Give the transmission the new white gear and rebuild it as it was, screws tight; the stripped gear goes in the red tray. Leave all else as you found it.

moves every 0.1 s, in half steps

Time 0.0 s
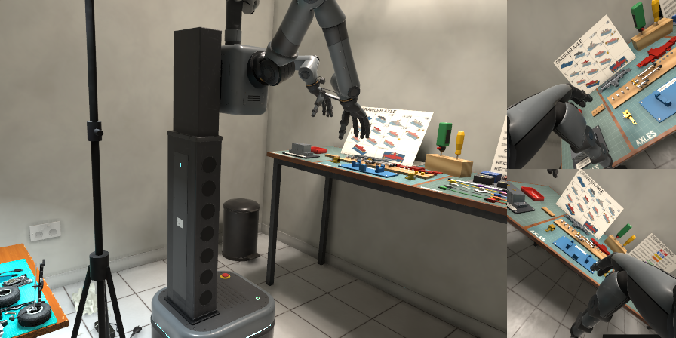C512 R595537605501600500577500563096t517487622i529606624m506607625r482607621e538426542 L583524699500600500423500436096t517513622i529394623m506393625r482393621e490467733

hold
hold
R501498504503502500500
R505496509504504502500
R507492515507506502500
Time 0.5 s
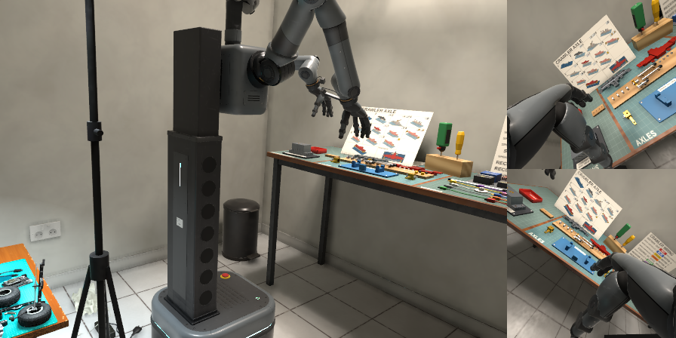C512 R596537607500600502579499562096t517487622i529606624m506607625r482607621e538426542 L583524699500600500423500436096t517513622i529394623m506393625r482393621e490467733

R512490521510506502500
R514486527512510503500
R517484530515512503500
R517480535517514505500e512514490
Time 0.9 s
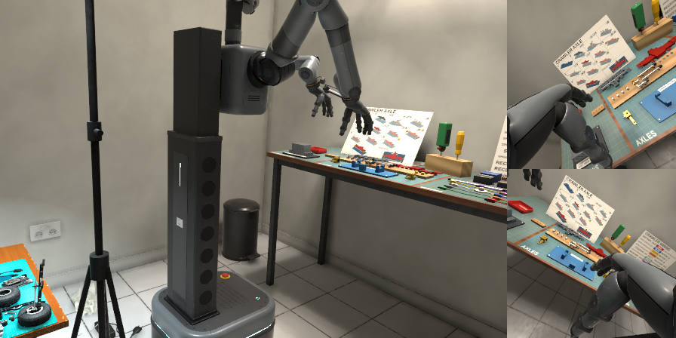C512 R599534613498599512583495555096t517487622i529606623m506607625r482607621e540427542 L583524699500600500423500436096t517513622i529394623m506393625r482393621e490467733

R521478539518516506500e514516489
R523480538519518508500e517518489
R523478538520522509500e520520489
R526478538523524512500e520520489
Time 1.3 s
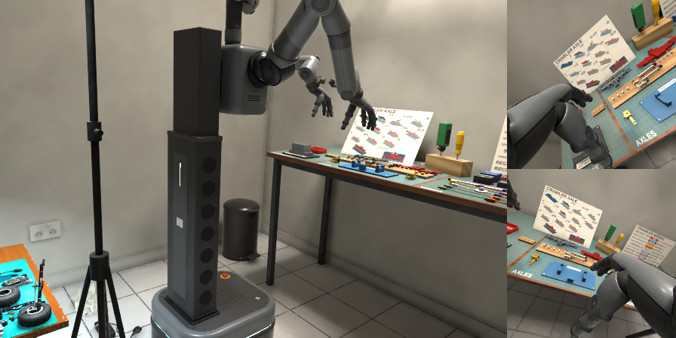C512 R603529621495597525590494544096t517487622i529606623m506607625r482607621e544431540 L583524699500600500423500436096t517513622i529394623m506393625r482393621e490467733

R526480536521524514500e521522491
R528480529518524513500e518520491
R532478518514526512500e515516490
R537480501507528509500e509512493
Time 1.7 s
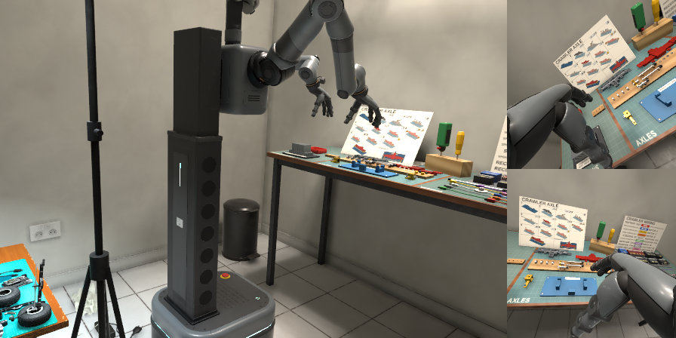C512 R610524627491591540597499524096t517487622i529606623m506607625r482607621e547434538 L583524699500600500423500436096t517513622i529394623m506393625r482393621e490467733

R542482485499528506500e502506496
R541486468494528505500e495500497
R536488456488526507500e490496498
R524492450483524511500e489494499
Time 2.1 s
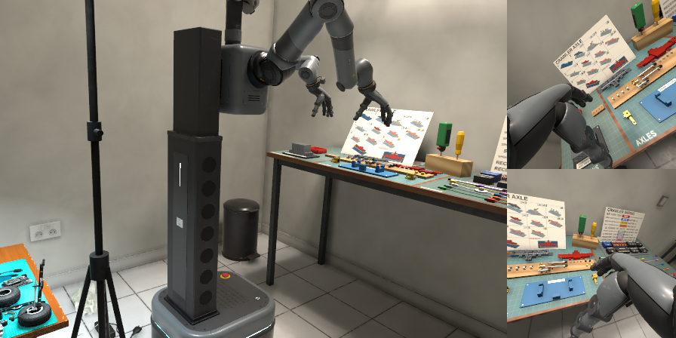C512 R618522621494592538600504507096t517487622i529606623m506607625r482607621e547435537 L583524699500600500423500436096t517513622i529394623m506393625r482393621e490467733

R511492450480518513500e486494498
R502484452477512513500e483494498
R497464454473500511500e478492495
R494440461469486507500e475494492
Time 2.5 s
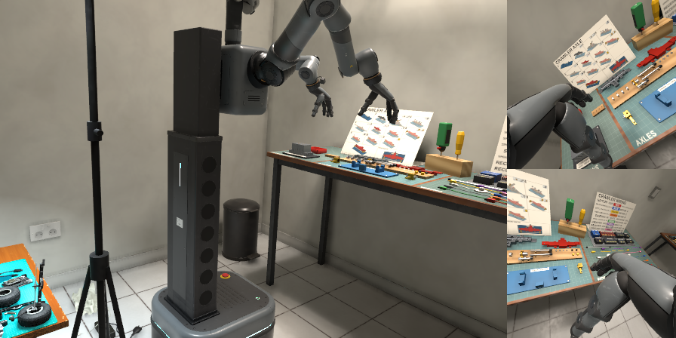C512 R618516609487597521599514498096t517487622i529606623m506607625r482607621e543433537 L583524699500600500423500436096t517513622i529394623m506393625r482393621e490467733

R493422469468476502500e476498489
R491408479472468500500e477504488
R490396490478462498500e482510484
R489386506485458497500e495522478
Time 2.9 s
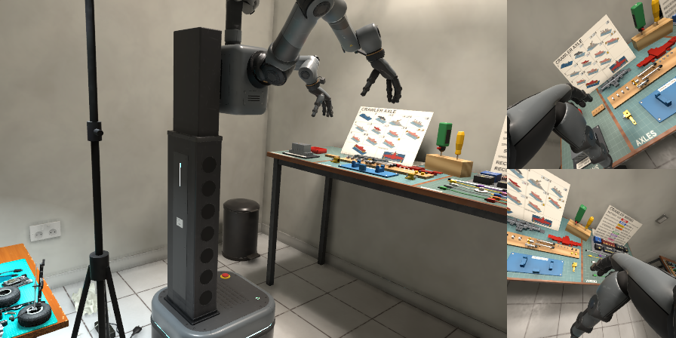C512 R616499605485599501598514516096t517487622i529606623m506607625r482607621e538434534 L583524699500600500423500436096t517513622i529394623m506393625r482393621e490467733

R489382519495456497500e510530477
R490384526502456493500e521534481
R487392526507458492500e524532486
R485402522507460492500e527530492
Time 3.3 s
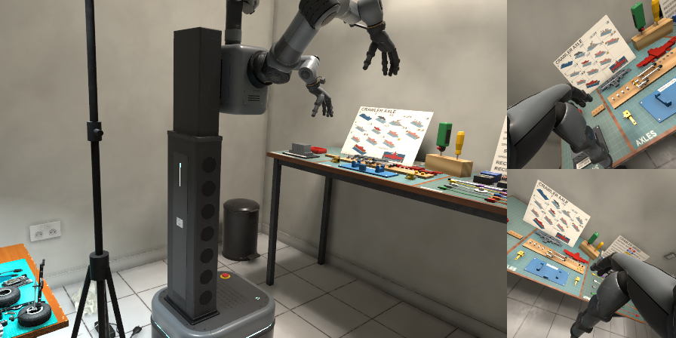C512 R613472610491600497587509549096t517487622i529606623m506607625r482607621e541440530 L583524699500600500423500436096t517513622i529394623m506393625r482393621e490467733

R481412518505464493500e526524494
R477422513505466493500e523520497
R476434509504470492500e520516499
R479448506502476493500
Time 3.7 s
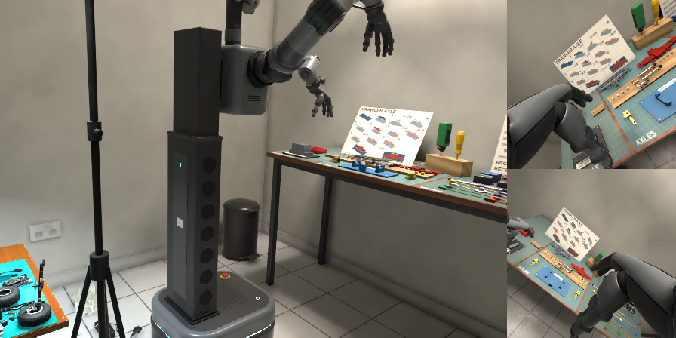C512 R609456613498600499573502569096t517487622i529606623m506607625r482607621e545445529 L583524699500600500423500436096t517513622i529394623m506393625r482393621e490467733

R483458504502480496500
R487468503503484498500
R491480502502490499500
hold
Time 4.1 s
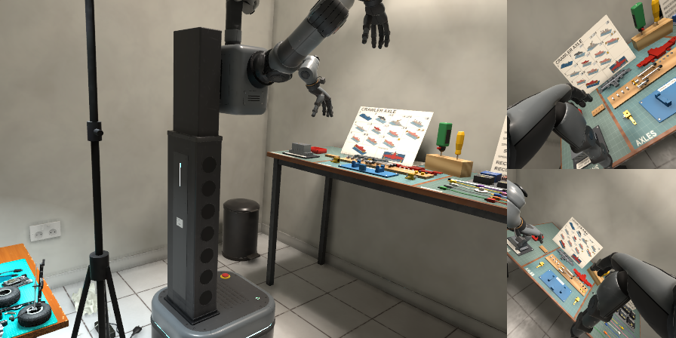C512 R607451613500600500566500575096t517487622i529606623m506607625r482607621e547446529 L583524699500600500423500436096t517513622i529394623m506393625r482393621e490467733

hold
L498498504r500501500
L491496520500496500500t500495502i499506501m500506500r501506500
L481490541500492500500t500489502i499511501m500512500r501512500
